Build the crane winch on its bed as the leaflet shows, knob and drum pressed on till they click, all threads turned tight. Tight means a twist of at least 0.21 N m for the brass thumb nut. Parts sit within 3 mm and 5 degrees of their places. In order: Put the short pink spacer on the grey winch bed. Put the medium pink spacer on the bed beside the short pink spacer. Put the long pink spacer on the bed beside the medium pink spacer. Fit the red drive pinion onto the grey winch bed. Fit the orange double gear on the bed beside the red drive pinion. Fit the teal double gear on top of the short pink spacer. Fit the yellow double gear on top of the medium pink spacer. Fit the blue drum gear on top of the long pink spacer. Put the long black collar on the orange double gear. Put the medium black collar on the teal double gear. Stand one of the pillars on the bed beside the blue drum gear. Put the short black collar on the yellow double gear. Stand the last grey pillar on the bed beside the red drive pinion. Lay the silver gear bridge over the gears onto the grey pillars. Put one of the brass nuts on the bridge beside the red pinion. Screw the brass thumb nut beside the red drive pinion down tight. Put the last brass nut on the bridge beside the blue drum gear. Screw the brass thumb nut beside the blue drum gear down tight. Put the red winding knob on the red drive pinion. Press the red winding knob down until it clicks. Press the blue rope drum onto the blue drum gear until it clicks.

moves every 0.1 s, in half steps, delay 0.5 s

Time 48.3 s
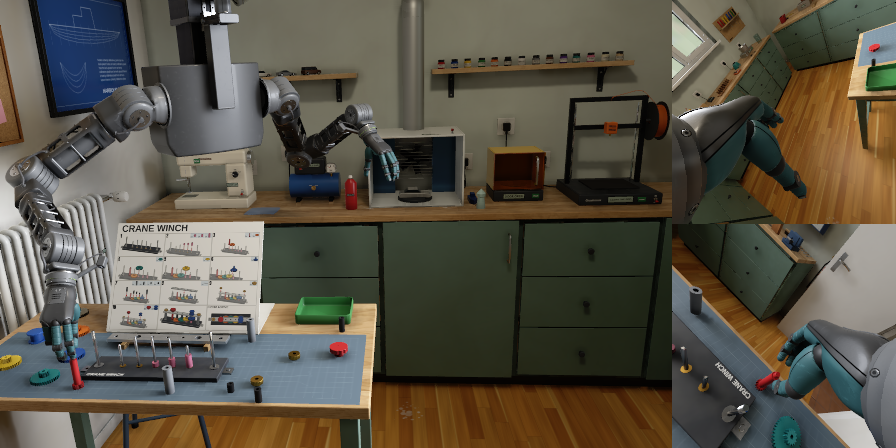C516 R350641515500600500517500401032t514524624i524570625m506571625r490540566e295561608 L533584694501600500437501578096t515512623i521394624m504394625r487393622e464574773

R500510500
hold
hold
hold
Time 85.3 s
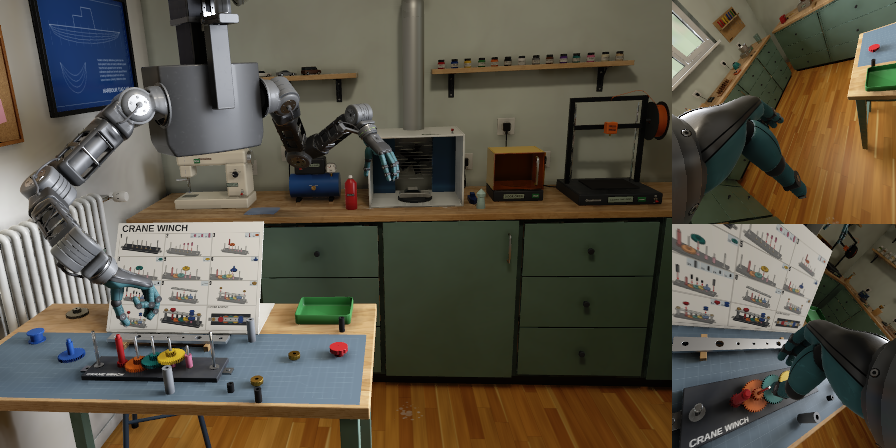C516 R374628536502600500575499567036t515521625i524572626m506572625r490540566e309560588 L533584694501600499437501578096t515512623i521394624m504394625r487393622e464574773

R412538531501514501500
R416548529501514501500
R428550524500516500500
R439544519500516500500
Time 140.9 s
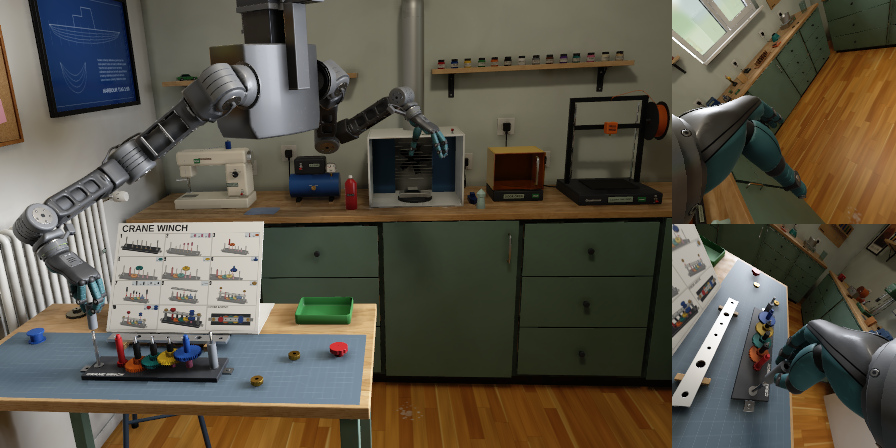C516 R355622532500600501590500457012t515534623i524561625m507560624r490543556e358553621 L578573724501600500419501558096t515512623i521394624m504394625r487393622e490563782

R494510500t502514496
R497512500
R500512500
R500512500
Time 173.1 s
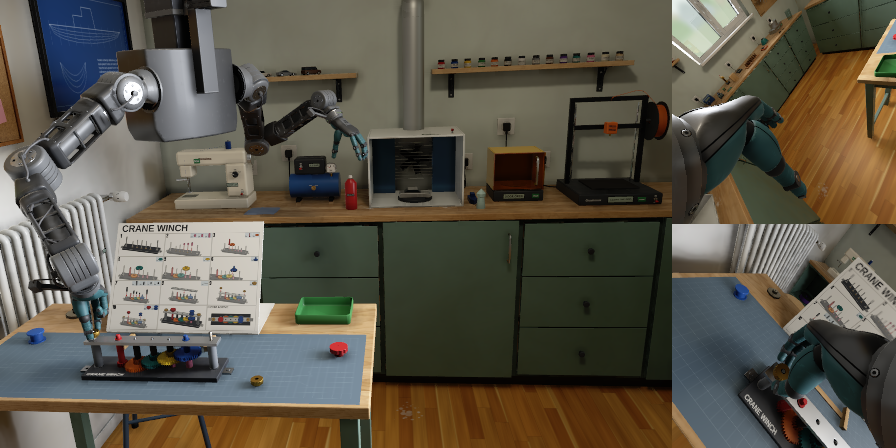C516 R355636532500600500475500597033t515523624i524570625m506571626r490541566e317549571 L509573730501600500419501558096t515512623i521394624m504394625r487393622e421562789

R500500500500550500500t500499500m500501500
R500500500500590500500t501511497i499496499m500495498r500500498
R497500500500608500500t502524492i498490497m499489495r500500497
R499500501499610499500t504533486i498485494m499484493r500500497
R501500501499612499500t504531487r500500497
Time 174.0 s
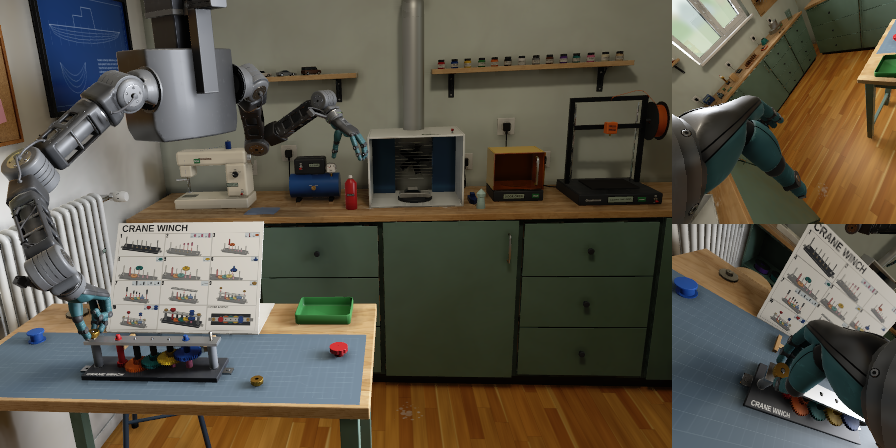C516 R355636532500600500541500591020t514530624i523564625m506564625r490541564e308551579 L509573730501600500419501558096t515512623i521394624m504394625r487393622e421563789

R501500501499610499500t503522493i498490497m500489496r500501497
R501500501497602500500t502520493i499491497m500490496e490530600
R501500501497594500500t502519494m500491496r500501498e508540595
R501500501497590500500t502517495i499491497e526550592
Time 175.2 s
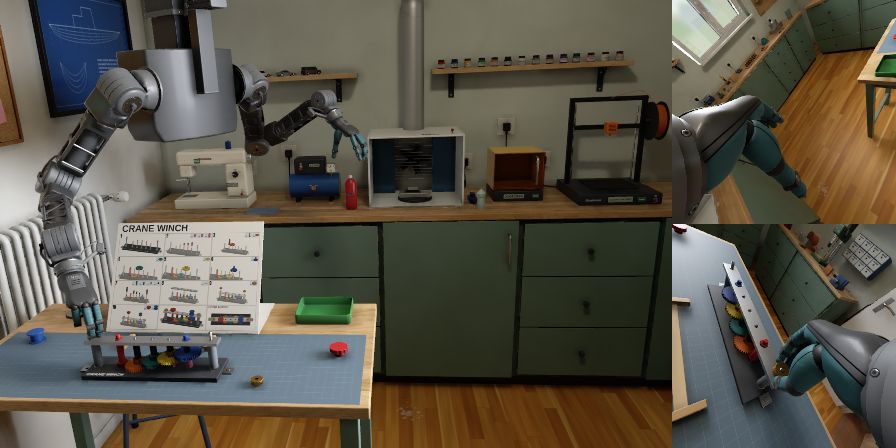C516 R354636532501600500546500411020t515530624i524564625m506565625r490543556e305571634 L509573730501600500419501558096t515512623i521394624m504394625r487393622e421563789

R500500500500486500500t500499500i500501500m500501500
R500500500500458500500t500497500i501503500m500503500
R500500500501428501500t500495500i501505500m500505500e424426418
R497500500501412501500t500495500i500505500m500505500r500498504e436422402
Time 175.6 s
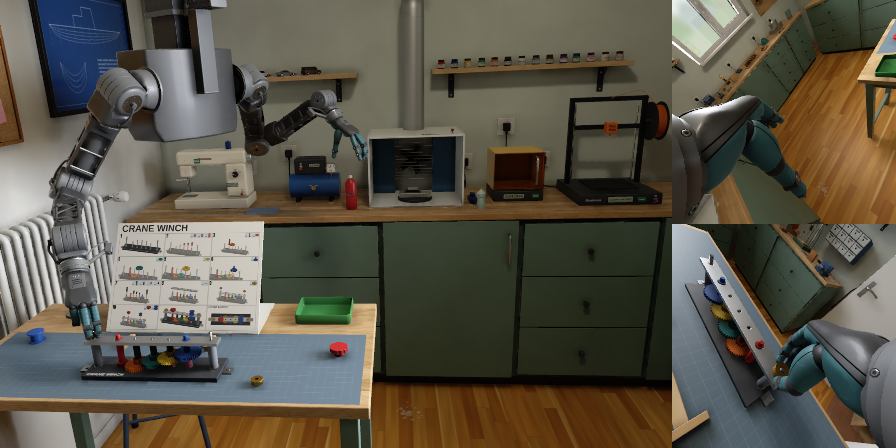C516 R354636532500600500543500410019t515530624i524564625m506564625r490543556e306572634 L509573730501600500419501558096t515512623i521394624m504394625r487393622e421563789

R500500500501410499500m501504500r500497506
R500500500501408499500m501501500r500497507
R501500499501400499500r500499506
R503500497501392499500
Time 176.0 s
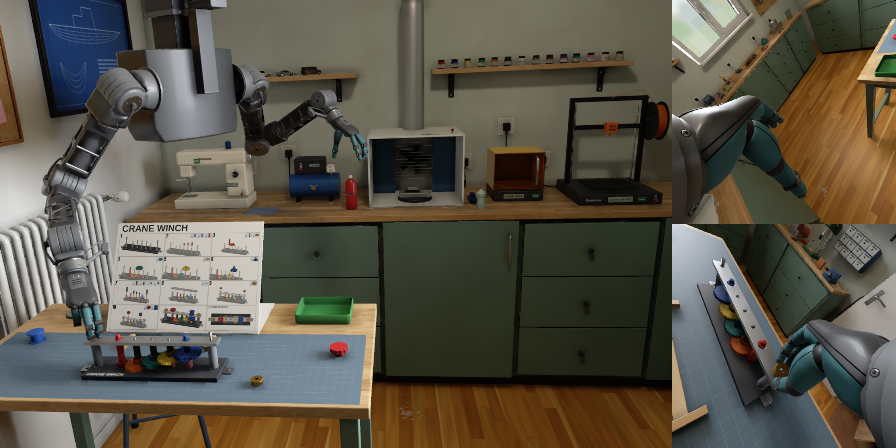C516 R354636532499600500568500426027t515526624i524568625m506568625r490543556e296563625 L509573730501600500419501558096t515512623i521394624m504394625r487393622e421563789

R503498497501388499500r500501502
R501498499503388500500
R500498500501386501500
R499498499501386501500r500500501
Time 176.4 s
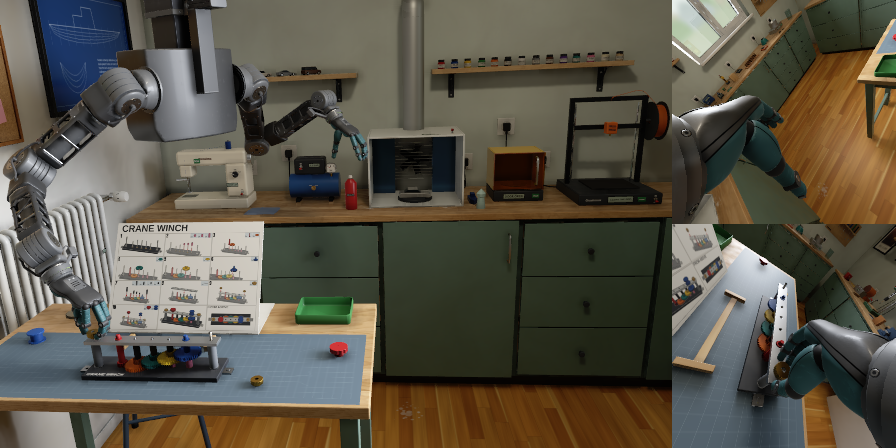C516 R354636533499600500599501487033t515523624i524571625m507571625r490539564e292553605 L509573730501600500419501558096t515512623i521394624m504394625r487393622e421563789

R499498499501388501500
R501498499501388501500
R500500500501386501500
R500500500501394501500
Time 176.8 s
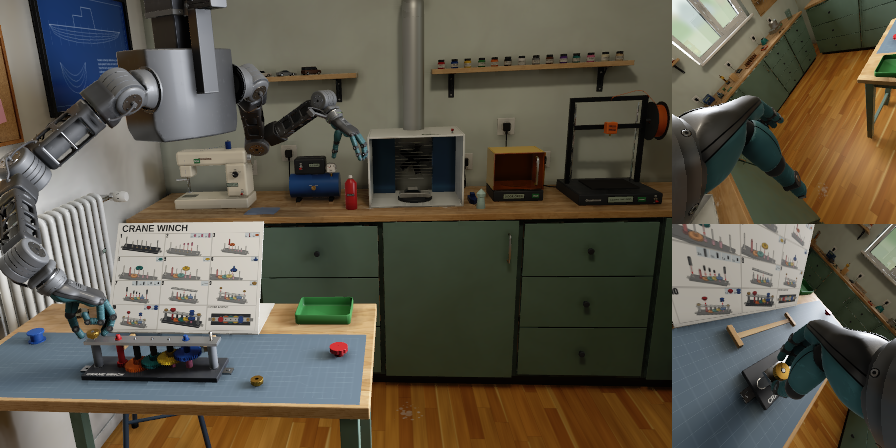C516 R355636532500600499577500564033t515523624i524571625m507571625r490540565e302551586 L509573730501600500419501558096t515512623i521394624m504394625r487393622e421563789

R500498500503434503500
R501498501501476501500
R500500500
hold
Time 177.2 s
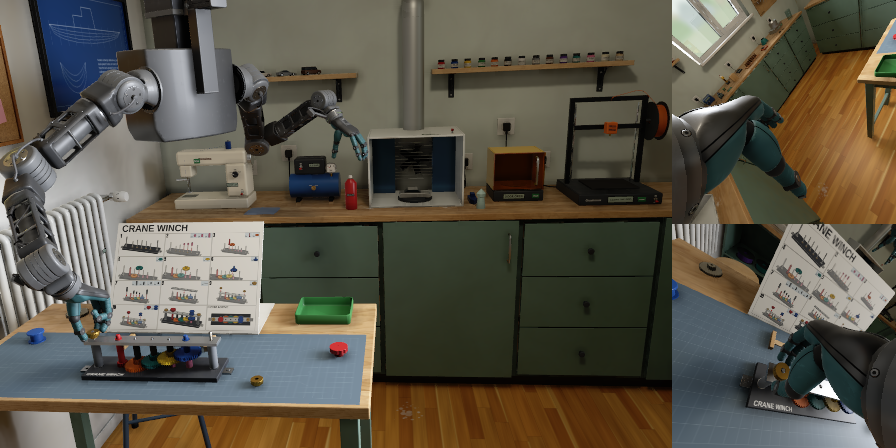C516 R355636532501600499504501600033t515523624i524571625m507571625r490540566e314549573 L509573730501600500419501558096t515512623i521394624m504394625r487393622e421563789

Rt500504500i500496500m500495500
R501500501500502500500
R500500500500504500500t500504500i500496500m500495500
R501500499500504500500t500504500i500496500m500496500
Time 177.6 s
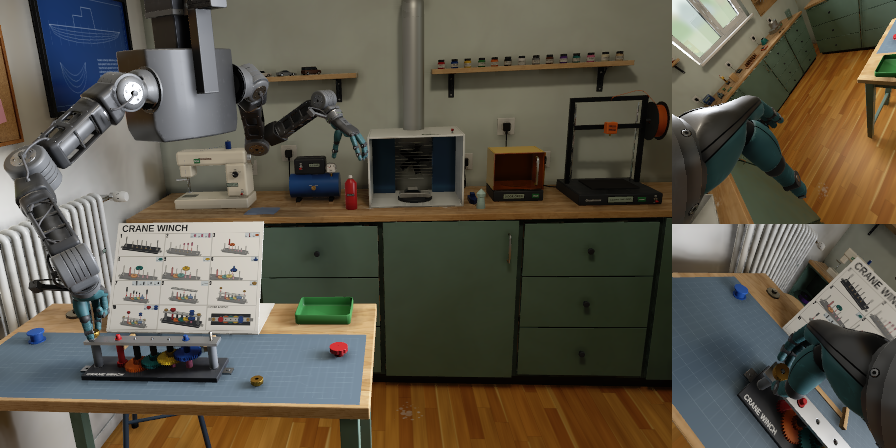C516 R355636532500600500475500597033t515523624i524571625m507571625r490540566e317548571 L509573730501600500419501558096t515512623i521394624m504394625r487393622e421563789

R501500499500512500500i500496500m500499500
R500500500500550500500t501510498i499496499m499494498r500500499
R499502501500588500500t502523492i498490496m499487494r500500497
R499502501500608500500t504531487i497486494m499483492
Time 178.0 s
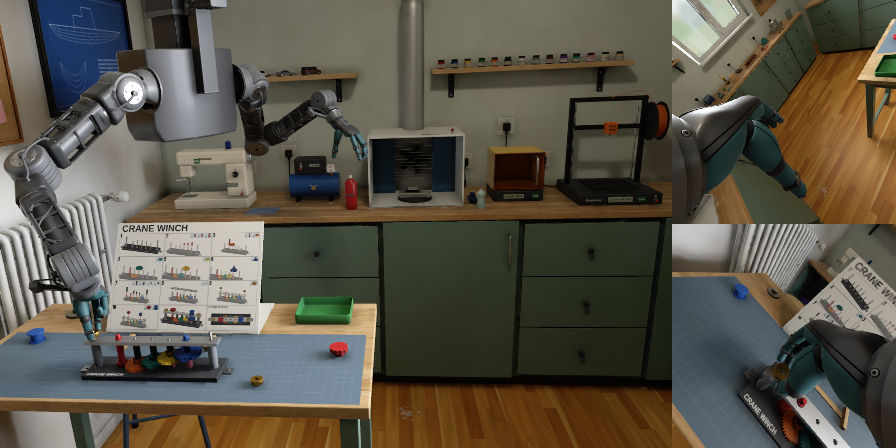C516 R355636532500600500476500597026t515526624i524567625m507566625r490540566e317548571 L509573730501600500419501558096t515512623i521394624m504394625r487393622e421563789

R499500501500612500500t504528488i498487495m499485493r500500497
R500500500499612499500t504530488i498485496m499483493r500500497
R501500501499612499500r500500497
R501500501499612499500t504528489m501485494r500500497
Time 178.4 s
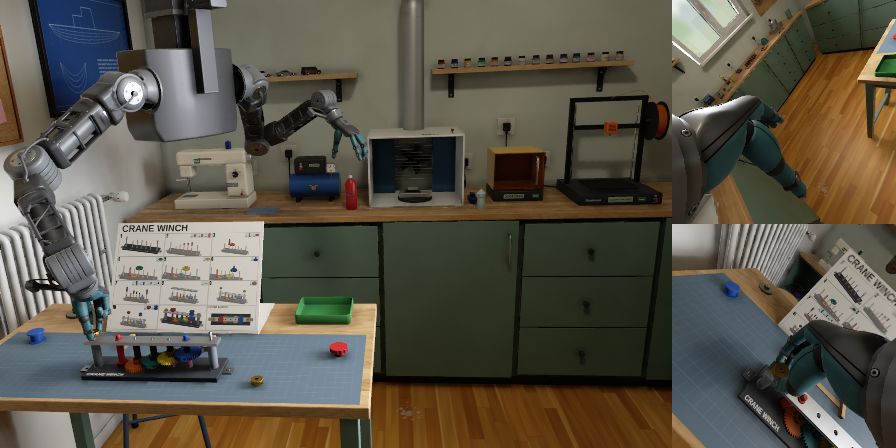C516 R355636532500600500511500599020t515529624i524564625m506564625r490540565e314549574 L509573730501600500419501558096t515512623i521394624m504394625r487393622e421563789

R501500501499612499500t503526491i498488496m501487495r500501497e447512593
R500502503499612499500t503521493i498491497m500489496
R500502503500610500500t503518494i498493497m499491496r500501498
R501500501500604500500t503514496i498494498m500492497r500501498e491536604
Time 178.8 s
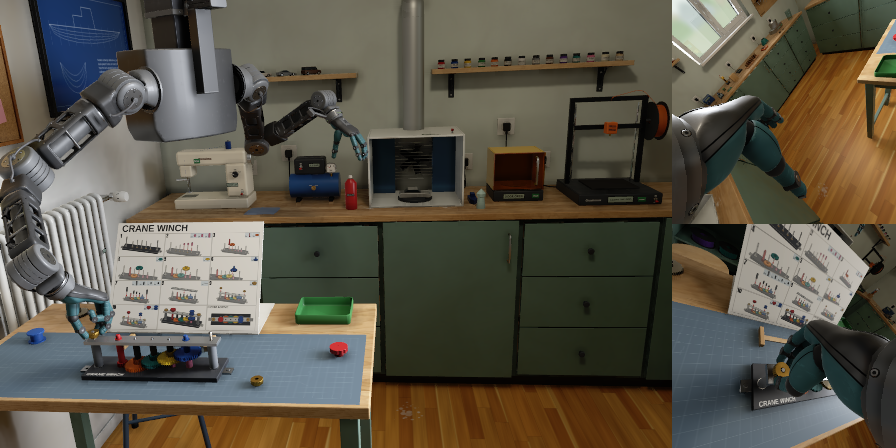C516 R355636532500600500574500567018t515530624i524564625m505563625r490540562e302551587 L509573730501600500419501558096t515512623i521394624m504394625r487393622e421563789

R501500501497596500500t502512497i499495498m500493497e522564615
R503502503497594500500t501514496i498492498m500492496r500501499e545572610
R501500501500594500500t502516495m500491496
R501500501500582500500t503518495i498491498m500489496
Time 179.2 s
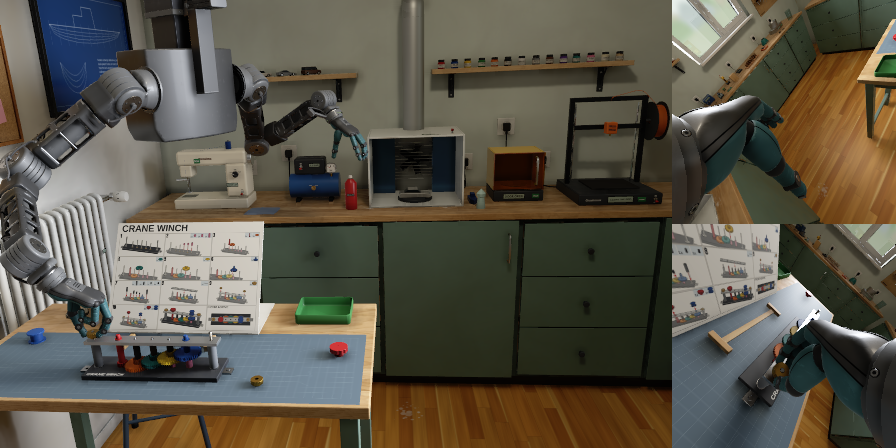C516 R354636532500600500599500490019t514529624i524563625m506563625r490541558e292553606 L509573730501600500419501558096t515512623i521394624m504394625r487393622e421563789

R503500500499548501500t503521493i498489496m500488495
hold
Rt503520494i498490497
Rt503520493
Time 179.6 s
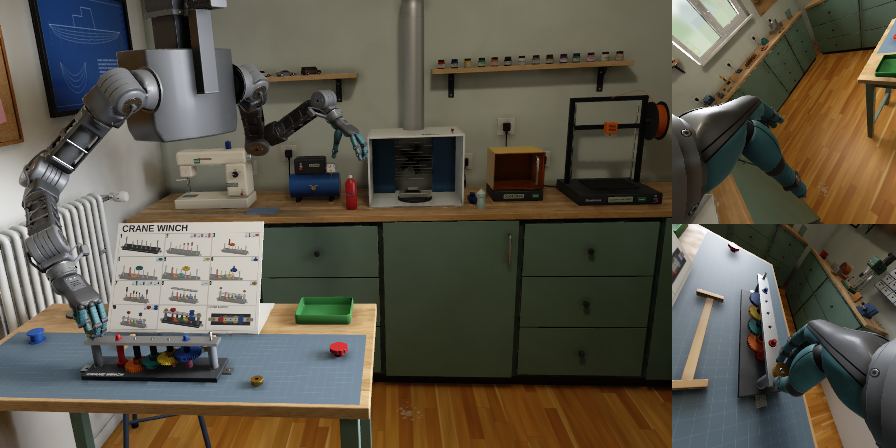C516 R354636532500600500568500426020t515529624i524564625m506564625r490542556e300567629 L509573730501600500419501558096t515512623i521394624m504394625r487393622e421563789

hold
hold
Rt503519494i499491497m500489496
hold
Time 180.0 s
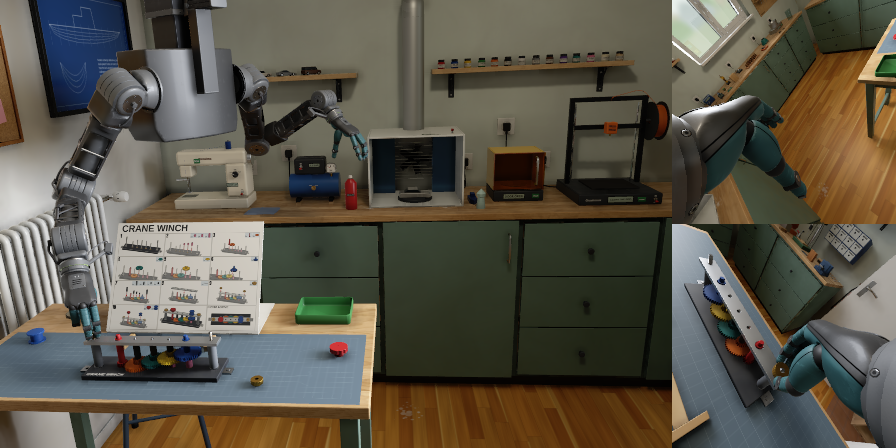C516 R354636532500600500543500410020t515529624i524564625m506564625r490543556e307573635 L509573730501600500419501558096t515512623i521394624m504394625r487393622e421563789

Rt503518494
Rt502518495m499490496
Rt502517495i498492498
Rt502516495i499493498m500491496
R501500501500498500500t501507498i500497499m500496498
R503500500500492500500t501500500i500501500m501500500
R503500500500468500500t500498500i500503500m500503500
R501500501500436500500t500496500i500504500m500505500e427438431
R497500500500416500500t501496500i500505500m500506500r500499503e426424408
R497500497501408499500t500496500r500498506e451434404
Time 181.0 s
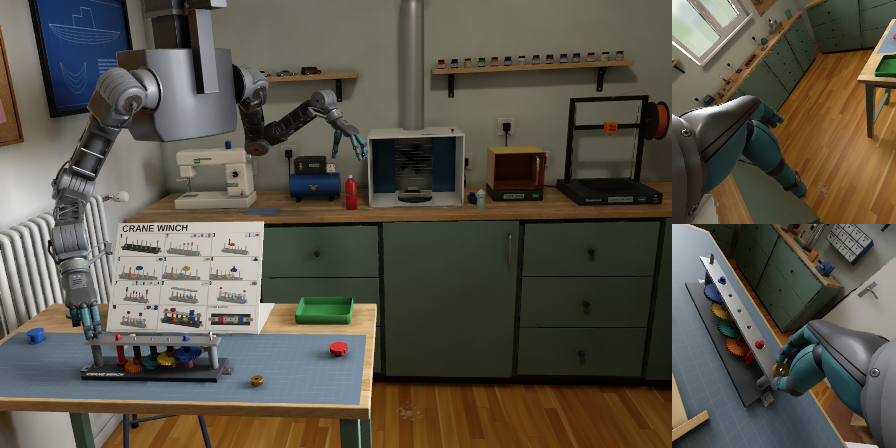C516 R354636532500600500544500410020t514529624i524564625m506564625r490543556e307572635 L509573730501600500419501558096t515512623i521394624m504394625r487393622e421563789

R499500499503406500500t500498500m500502500r500498506
R500500500501400499500i500501500r500499505
R500498497501392499500r500500504
R500498497501388499500r500500503
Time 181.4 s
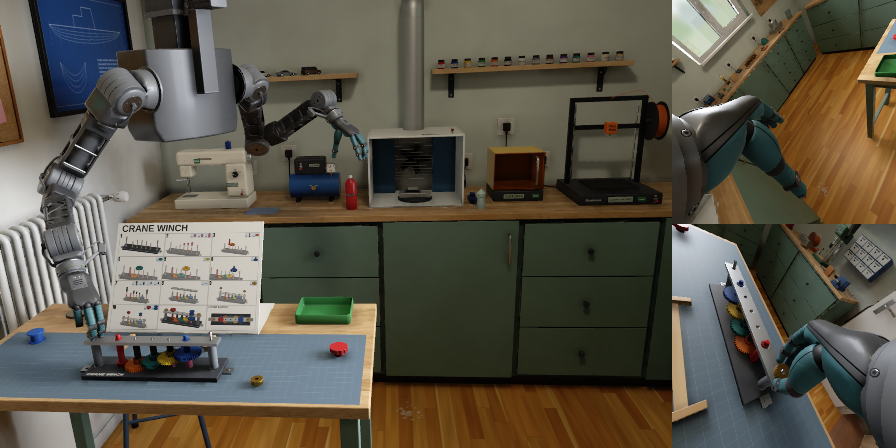C516 R355636532499600500576500435029t515524624i524568625m506569625r490542557e295562622 L509573730501600500419501558096t515512623i521394624m504394625r487393622e421563789

R500498497500388500500
R500500500501388501500
R499500499501388501500
R500498497501388501500
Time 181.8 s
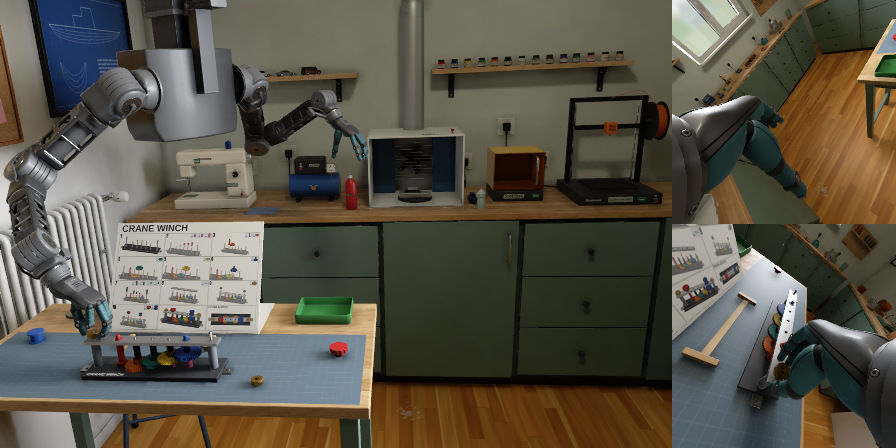C516 R355637533500600500600500503033t515522624i524570625m506571626r490540564e295555602 L509573730501600500419501558096t515512623i521394624m504394625r487393622e421563789

R499498499503388503500
R500498500503386503500
R500498500501390501500
R500500500501424501500
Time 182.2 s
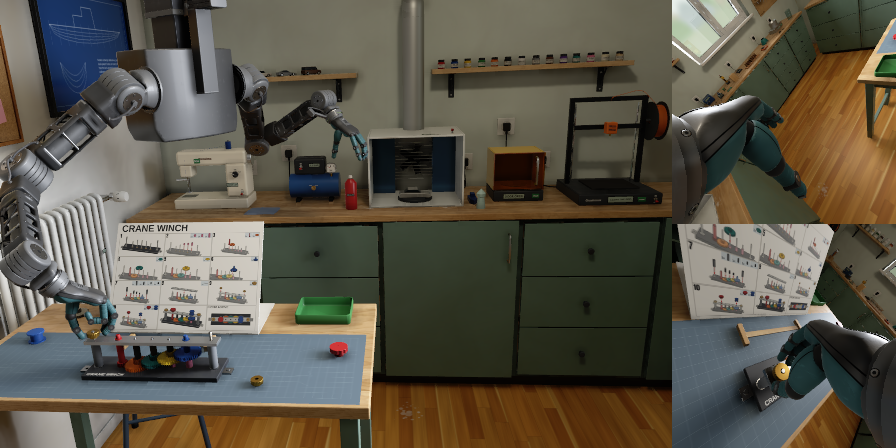C516 R355636532500600499573500569033t515522624i524570625m506571626r490540566e305552583 L509573730501600500419501558096t515512623i521394624m504394625r487393622e421563789

hold
R500500500499494501500
hold
hold
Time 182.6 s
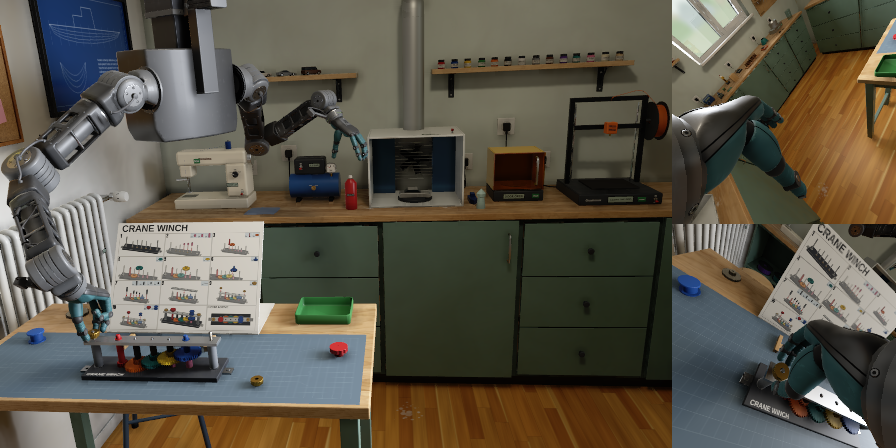C516 R355636532501600500498500600033t515522624i524570625m506571626r490540566e316549572 L509573730501600500419501558096t515512623i521394624m504394625r487393622e421563789

R501500499500504500500t500503500i500498500m500496499
Rt500504500i500496500m500495499
R500500500500504500500t500504500m500495500
R500500500500512500500t500504500i500496500m500496500
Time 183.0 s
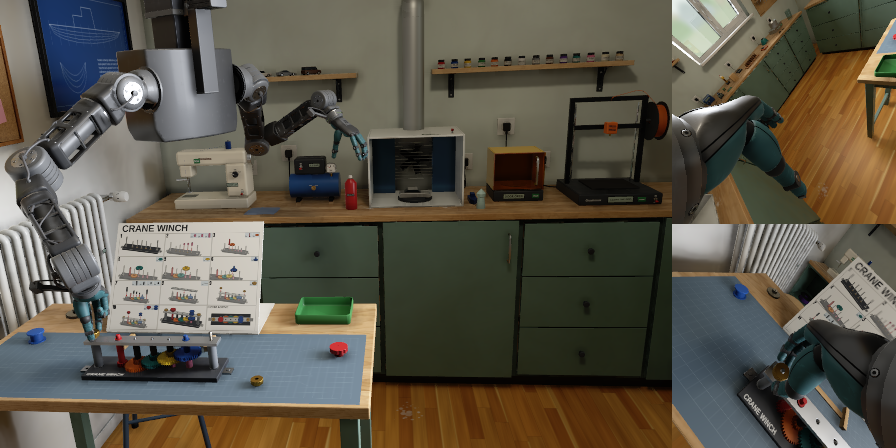C516 R355636532500600500474500597033t515522624i524570625m506571626r490540566e317549571 L509573730501600500419501558096t515512623i521394624m504394625r487393622e421563789

R500502500500550500500t500503500i500496500m500496500
R500502500500590500500t500504500m500501500
R497500500500608500500t501511497i499495499m500495498r500500499
R499500501499610499500t503523492i498490496m499489495r500500497
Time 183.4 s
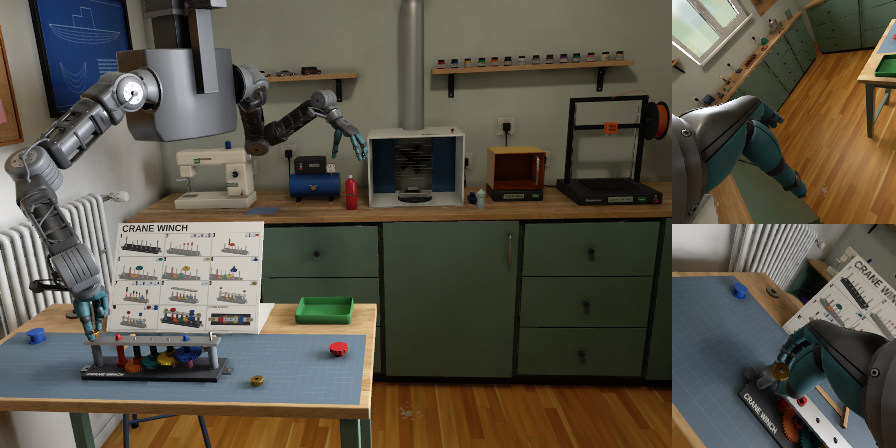C516 R355636532500600500477500597026t515526624i524567625m506567625r490540566e317549571 L509573730501600500419501558096t515512623i521394624m504394625r487393622e421563789

R501500501499612499500t505531487i497485495m499484493
R501500501499612499500t505529488r500500497
R501500501499612499500t505530488i498485495m500485494r500500497
R501500501499612499500t504529488m500486494
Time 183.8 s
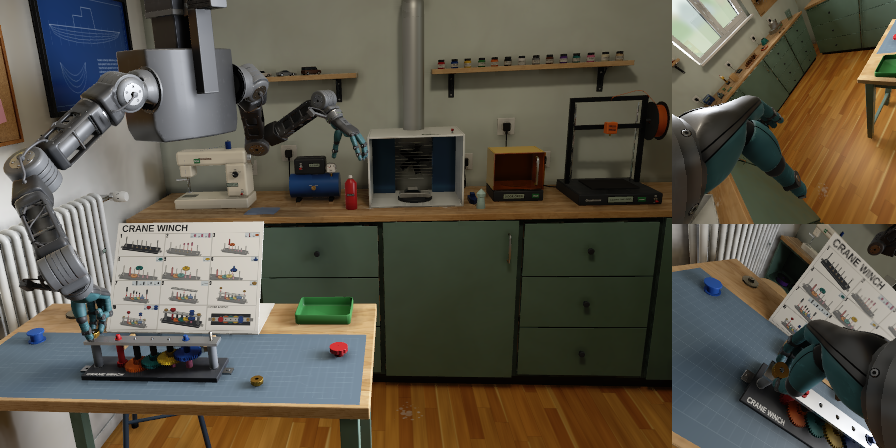C516 R355636532500600500522500598023t514528624i524565625m506566625r490540566e312550576 L509573730501600500419501558096t515512623i521394624m504394625r487393622e421563789

R503500503499612499500t503527489i498487495m500487495r500500497e454510598
R503500503499610499500t503524492i497489497m500489496
R503500503499602499500t503521493i497491497m500490496r500501497e487528600
R503500503497594500500t503519494m500491497e510542598
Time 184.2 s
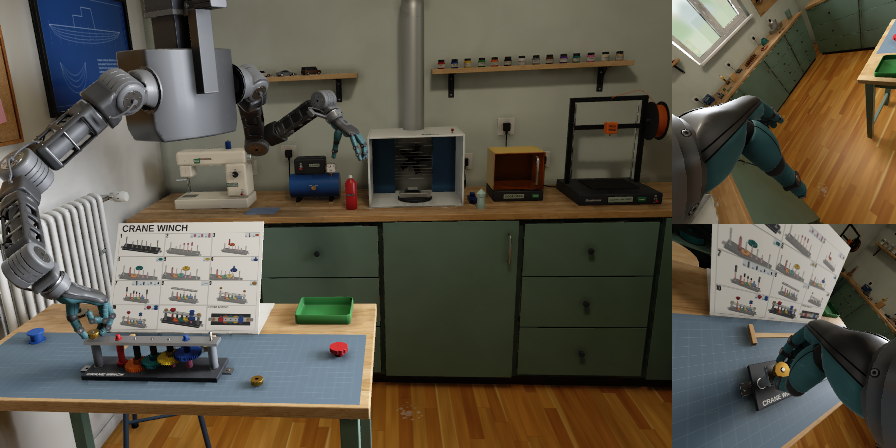C516 R355636532499600500587501550019t515530624i524564625m506563624r490540562e299553592 L509573730501600500419501558096t515512623i521394624m504394625r487393622e421563789

R504500502497590500500t503516495i498491497m500492497r500501498
R504500502497588500500t503515496i499492498r500501499e554566594
R504498502497582500500
R504498502499554501500t502517495m499491497r500501499
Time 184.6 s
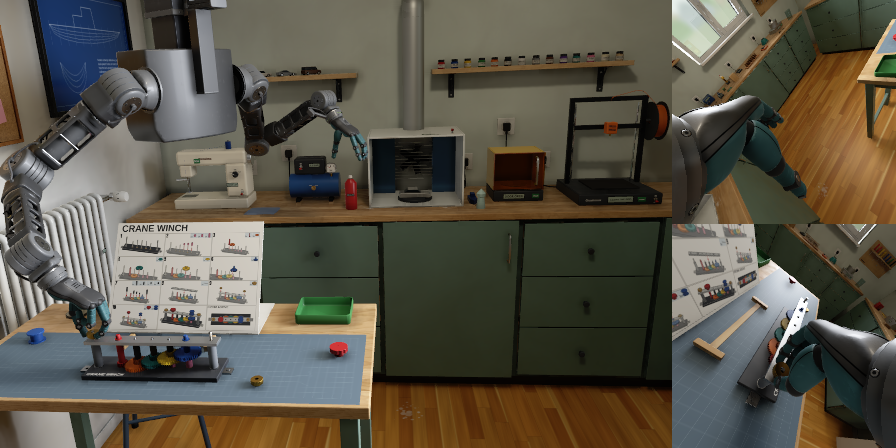C516 R354636532500600501593501462019t514530624i524564625m506564625r490541558e293557612 L509573730501600500419501558096t515512623i521394624m504394625r487393622e421563789

Ri498491497
hold
hold
Rt502510497i499495498m500494497
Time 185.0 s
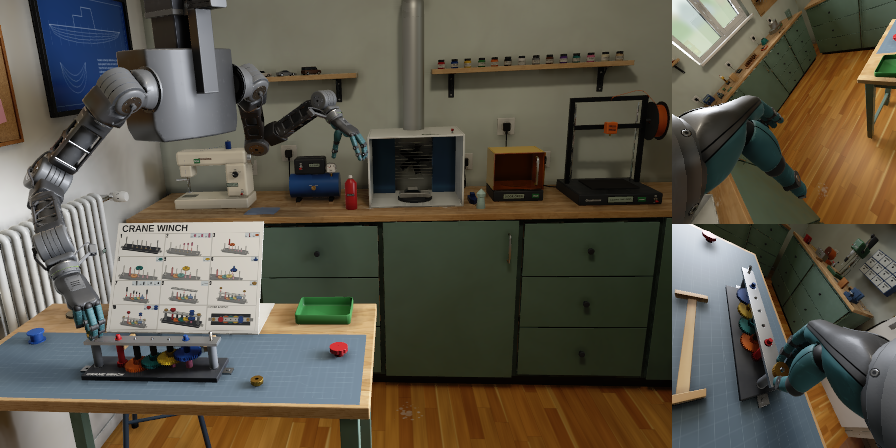C516 R354636532500600500557500418020t515529624i524565625m507564625r490542556e303569632 L509573730501600500419501558096t515512623i521394624m504394625r487393622e421563789

R503498500500500500500
R503498500500498500500t501505499i500497500m500497499
R503500500500494500500t500501500i500499500m500500501
R501500499500474500500t500498500i500502500m500502500
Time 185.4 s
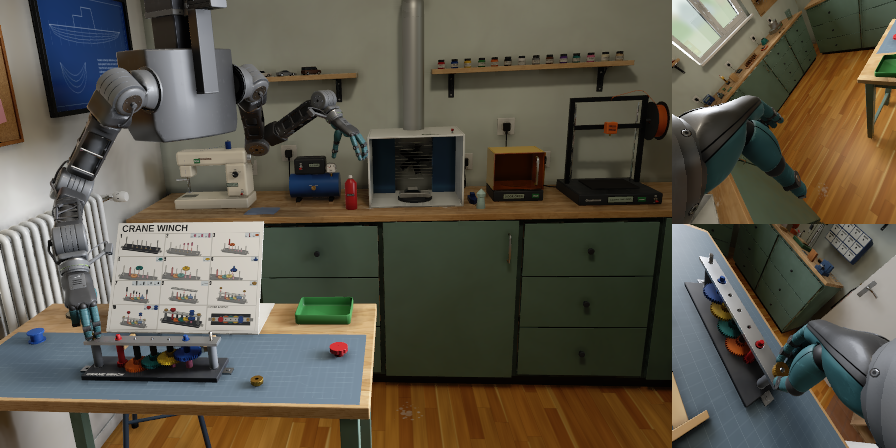C516 R354636532500600500543500410020t515530624i524564625m506564625r490543556e306572634 L509573730501600500419501558096t515512623i521394624m504394625r487393622e421563789

R501500501500440500500t500497500i500504500m500504500
R497500500500418500500t501496499i500506500m500506499r500499502e420418405
R496500498503412500500t501496500i500504500m500505500r500499505e449428401
R500500500503410500500m501503500r500499506
R501500499501404499500r500499506
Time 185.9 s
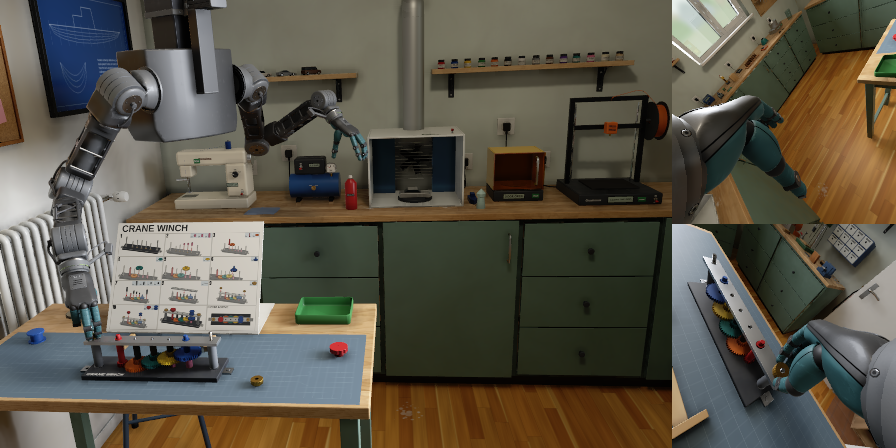C516 R355636532500600500556500417024t514527624i524566625m506566626r490543556e303570632 L509573730501600500419501558096t515512623i521394624m504394625r487393622e421563789

R500500497501396499500r500499505
R500500497501390499500t500501500
R501498499501388499500m500499500r500499502
R500498500503386500500
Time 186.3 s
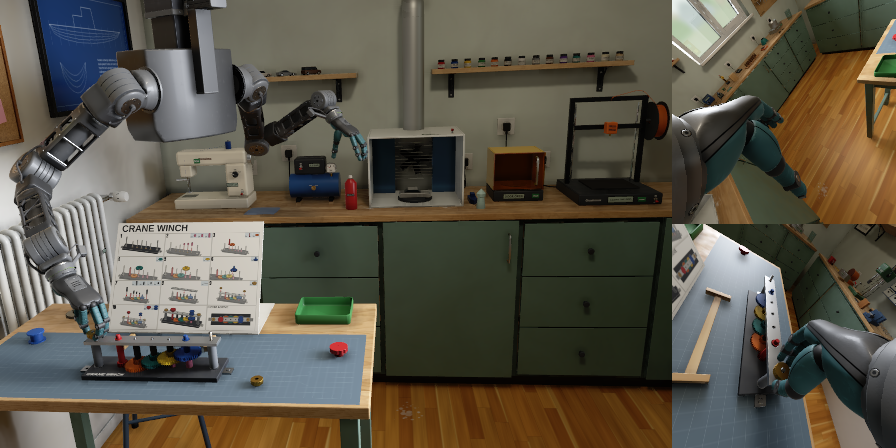C516 R355636532499600500595501468034t515522624i524571625m506571625r490541561e292555612 L509573730501600500419501558096t515512623i521394624m504394625r487393622e421563789

R499500499501386501500r500500501
R499500499501388501500
R500498500501388501500
R499498499501388501500
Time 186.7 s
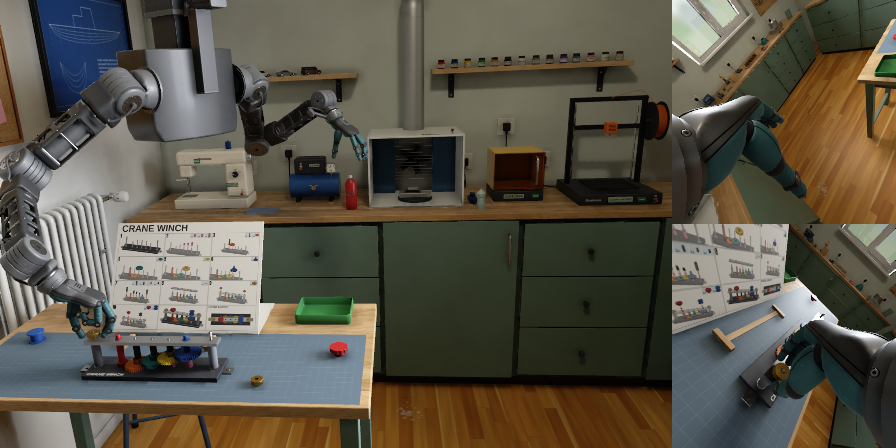C516 R355637532500600499593500537033t515523624i524571625m507571625r490540565e298553593 L509573730501600500419501558096t515512623i521394624m504394625r487393622e421563789

R499500499500386503500
R500500500500412503500
R501500501501456501500
R499500501501488501500
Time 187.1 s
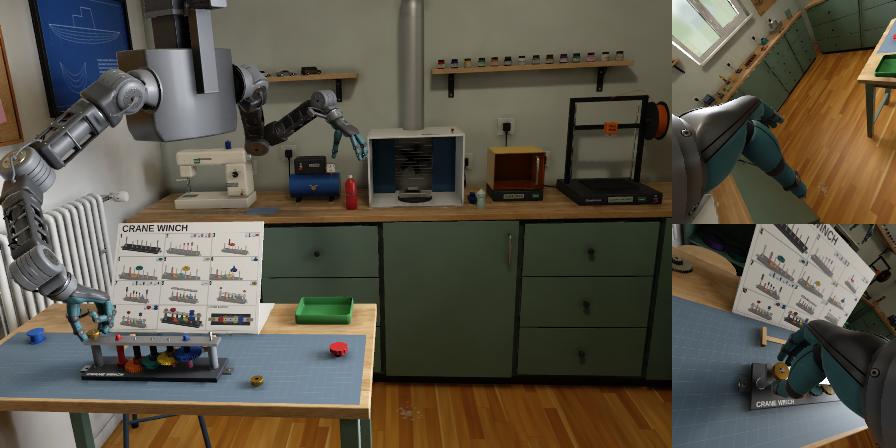C516 R355636532501600500535500594033t515523624i524571625m506570625r490540566e311550577 L509573730501600500419501558096t515512623i521394624m504394625r487393622e421563789

hold
hold
R500500500500502500500t500505500i500496500m500495500
R500500500500504500500
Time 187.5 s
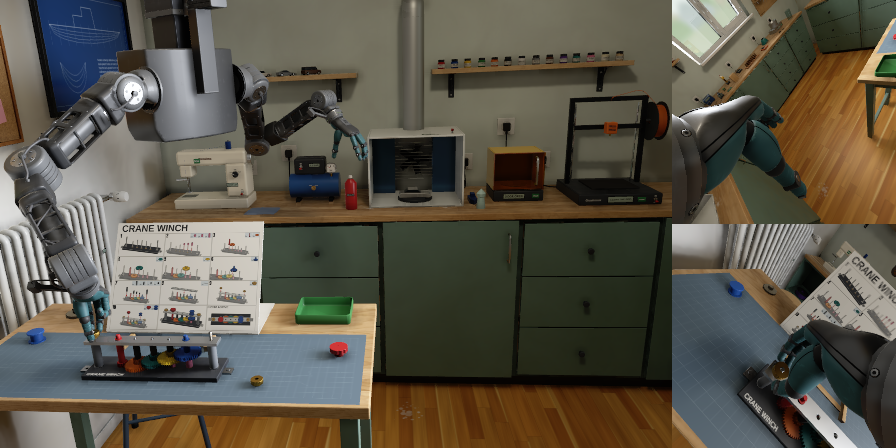C516 R355636532501600500475500597032t515523624i524571625m506570625r490540566e317549571 L509573730501600500419501558096t515512623i521394624m504394625r487393622e421563789

R500500500500506500500i500496500m500495500
R500500500500512500500t500501500i500496500m500496500
R500500500500548500500t500505499i500498500m500497499
R500500500500588500500t501518495i499493498m499491496r500500498
R497500500500608500500t503530488i498487495m499486493r500500497
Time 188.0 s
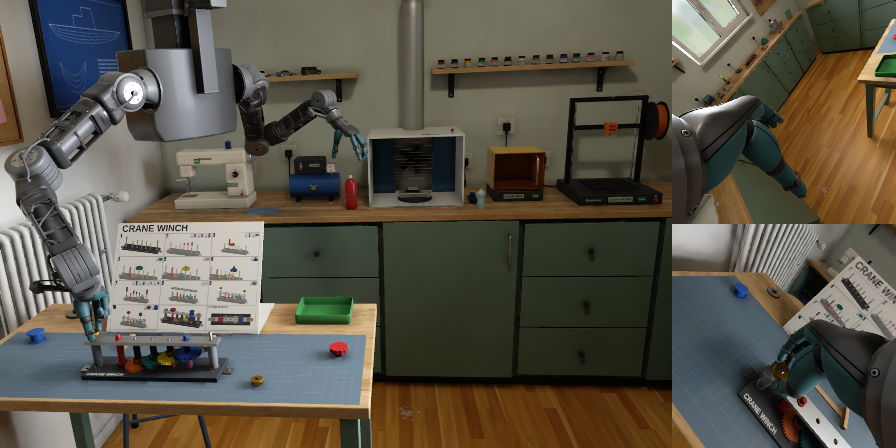C516 R355636532500600500476500597026t515526624i524568625m506567625r490540566e317549571 L509573730501600500419501558096t515512623i521394624m504394625r487393622e421563789

R499500501500612500500t505532487i498485495m499485493r500500497
R501500501499612499500i498485495m500485493r500500497
R500500503499612499500m500485494r500500497
R500500503499612499500t505528489i497487496m499486495r500500497
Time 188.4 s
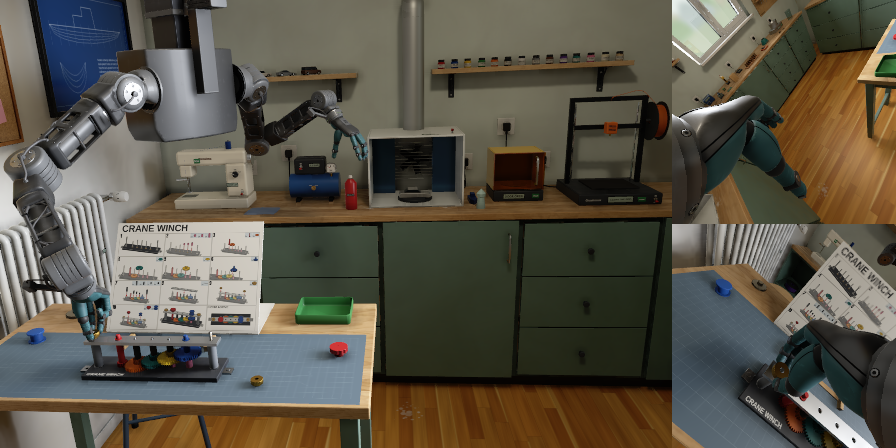C516 R355636532500600500521500598020t514529624i524565625m506564625r490540565e314550574 L509573730501600500419501558096t515512623i521394624m504394625r487393622e421563789

R500500503500614500500t505526490i497489496m499488495r500500497e445510595
R501500504499614499500t505523492i497490497m499490496r500501497
R503500503499610499500t504520493i498491497m500491496r500501497
R503500503499604499500t503518495i498492498m500492497e491536604
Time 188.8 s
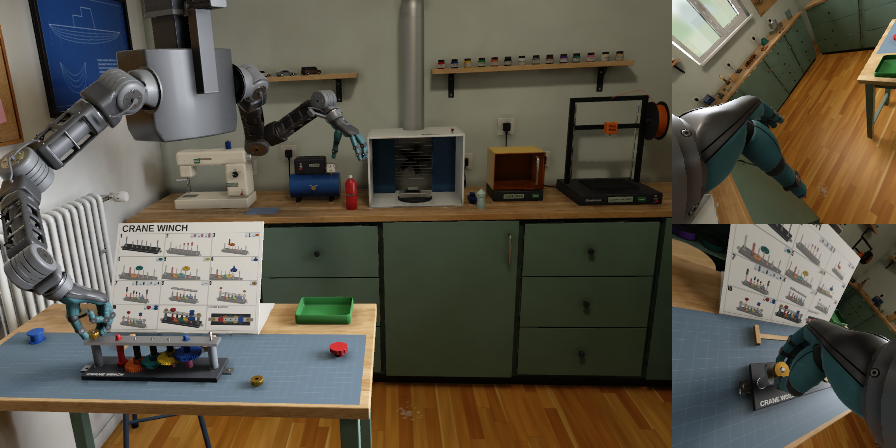C516 R355636532500600500581500559019t514530624i525563625m507563624r490540562e302552586 L509573730501600500419501558096t515512623i521394624m504394625r487393622e421563789

R503500503499598499500t503517495i499492498r500501498e522564615
R504500502497594500500t503516495m500492497e545572610
R504500502497594500500r499502499
R504498502497582500500
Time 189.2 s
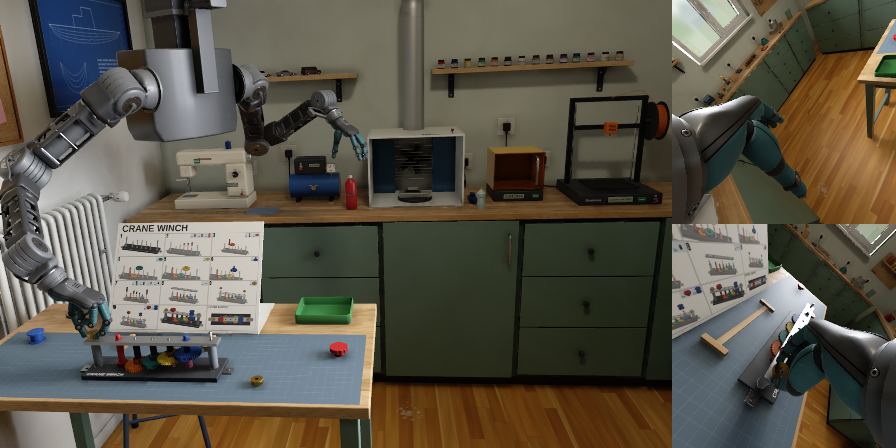C516 R354636532499600501598501480019t515530624i524564625m506563625r490541558e292553606 L509573730501600500419501558096t515512623i521394624m504394625r487393622e421563789

R504498502499548501500
hold
hold
hold
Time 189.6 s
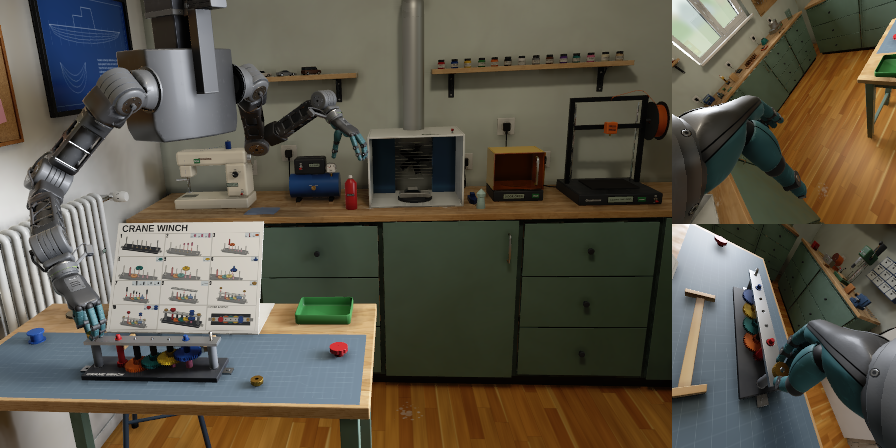C516 R354636532500600500561500421020t515530624i524565625m506564625r490543556e300567629 L509573730501600500419501558096t515512623i521394624m504394625r487393622e421563789

R504500499500500500500
hold
R503498500500498500500t501507498i499497499m500497499
R503498500500492500500t500499500i500501500m500501500
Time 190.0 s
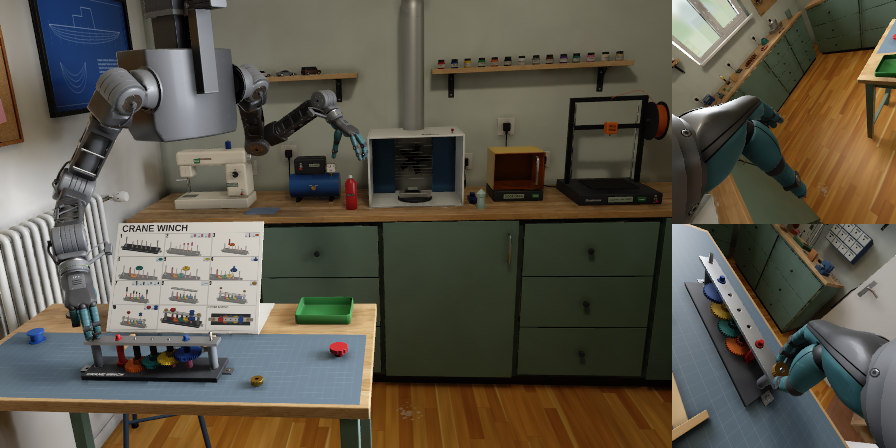C516 R354636532500600500543500410020t515529624i524564625m506564625r489544555e308573635 L509573730501600500419501558096t515512623i521394624m504394625r487393622e421563789

R503500500500466500500t500498500i500503500m500503500
R503500500500434500500t500496500i500505500m500505500e426438429
R499500499500416500500t501496500m500506500r500498503
R499500499501410499500t500496500i500503500m500504500r501497506e451434404
R499500499501406499500t500498500r501497507
R500500500501400499500r500499506
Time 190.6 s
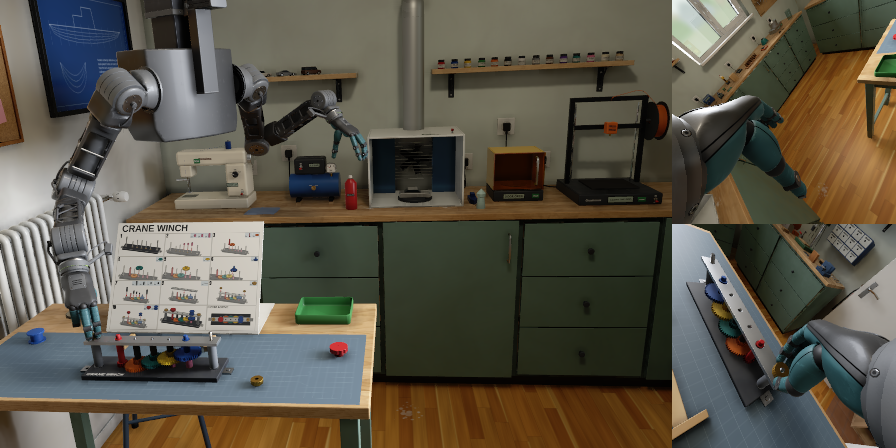C516 R355636532500600500553500415024t514527624i524566625m506566626r489544555e303570632 L509573730501600500419501558096t515512623i521394624m504394625r487393622e421563789

R500498497500392500500r500500504
R501498499500388500500r500500503
R501498499503386500500
R500500500503386500500
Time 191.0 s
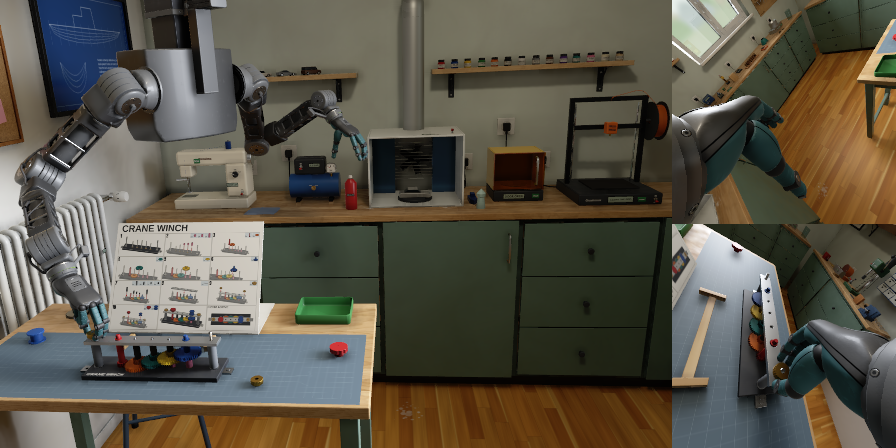C516 R355637532500600500590500456033t515523624i524570625m506571625r490541560e293557612 L509573730501600500419501558096t515512623i521394624m504394625r487393622e421562789

R500498497501388501500
R499500499501388501500
R499500499501386501500
R499498499501386501500
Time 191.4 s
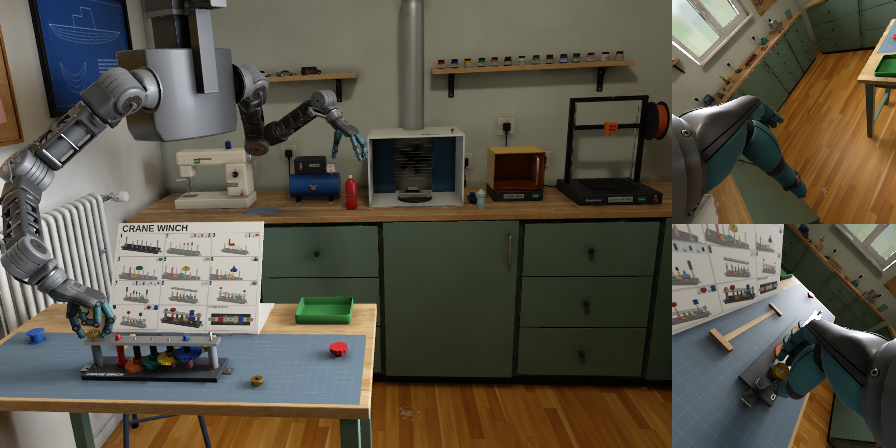C516 R355637532500600499594500533033t515523624i524570625m506571625r490540565e300553592 L509573730501600500419501558096t515512623i521394624m504394625r487393622e421562789

R500498500500390503500
R500500500500424503500
hold
R500500500501494501500
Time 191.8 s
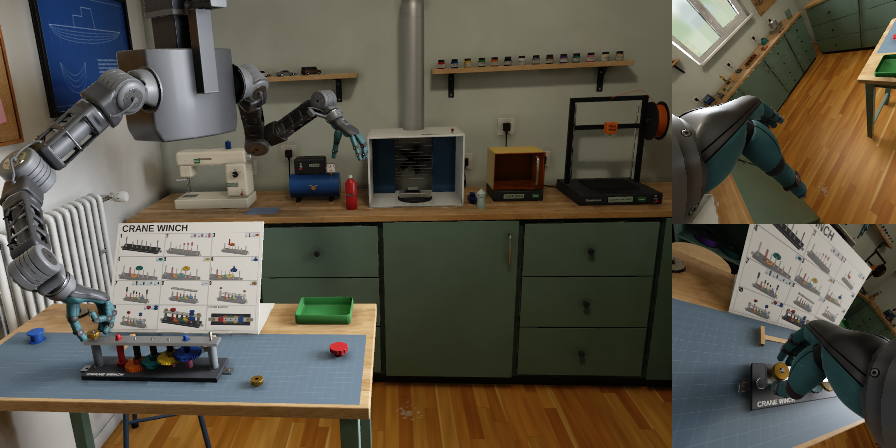C516 R355637532501600500529500596033t515523624i524570625m506571625r490540566e312551576 L509573730501600500419501558096t515512623i521394624m504394625r487393622e421562789

hold
hold
hold
hold
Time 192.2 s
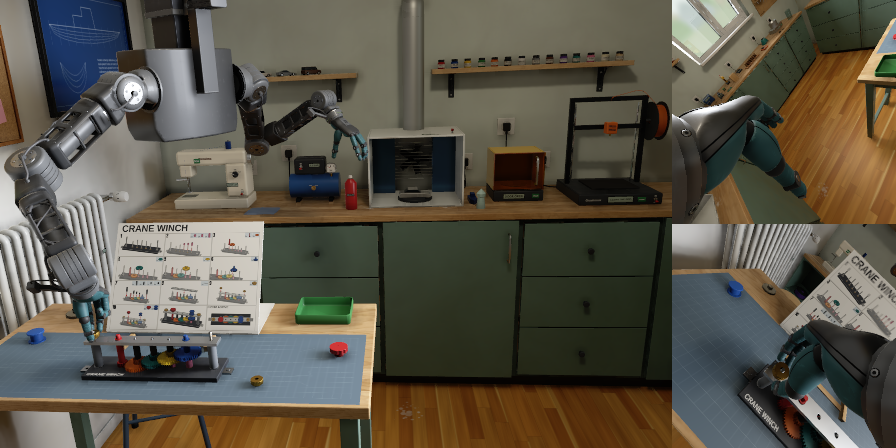C516 R355637532500600500475500597033t515523624i524570625m506571625r490540566e317549571 L509573730501600500419501558096t515512623i521394624m504394625r487393622e421562789

hold
R499500501
hold
hold
